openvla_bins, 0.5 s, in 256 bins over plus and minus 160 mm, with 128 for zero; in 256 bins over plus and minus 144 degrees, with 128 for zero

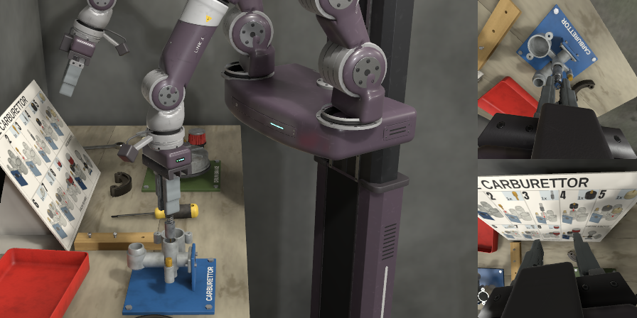R -395 -168 1608, -41 87 27, -20 -37 91, 51. L -131 86 1306, 0 92 39, 60 31 -74, 12. Base. Camera 1583, 0 -92 -39

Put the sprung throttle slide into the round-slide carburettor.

128 128 128 128 128 128 138 128 136 132 128 128 128 21 128 128 128
